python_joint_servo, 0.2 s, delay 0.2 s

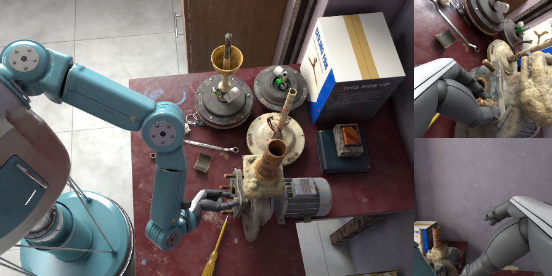R joints 59 46 -26 119 -86 57 -142, 425 -84 556, -12 79 -60, 81 43 40, 96, tips 15 -12 123, 21 106 124, 4 106 125. L joints 76 25 -127 78 43 -96 -90, 492 383 150, 73 67 -14, 60 -52 61, 7, tips 21 -31 124, 16 -63 126, 7 -44 64. Torso joints 397. Camera 633 92 1256, -26 32 -91, 78 63 0
right.servo_j([1.030, 0.799, -0.458, 2.083, -1.495, 0.995, -2.482])
right.gripper.move(0.096)
right.move_thumb(0.015, -0.012, 0.123)
right.move_index(0.021, 0.106, 0.124)
right.move_middle(0.004, 0.106, 0.125)
left.servo_j([1.328, 0.438, -2.221, 1.369, 0.758, -1.681, -1.572])
left.gripper.move(0.007)
left.move_thumb(0.021, -0.031, 0.124)
left.move_index(0.016, -0.063, 0.126)
left.move_middle(0.007, -0.044, 0.064)
torso.move(0.397)

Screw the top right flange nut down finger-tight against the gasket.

right.servo_j([1.030, 0.799, -0.458, 2.084, -1.495, 0.995, -2.481])
left.servo_j([1.322, 0.433, -2.219, 1.364, 0.757, -1.682, -1.570])
left.gripper.move(0.016)
left.move_thumb(0.018, -0.024, 0.124)
left.move_index(0.015, -0.070, 0.126)
left.move_middle(0.007, -0.044, 0.066)
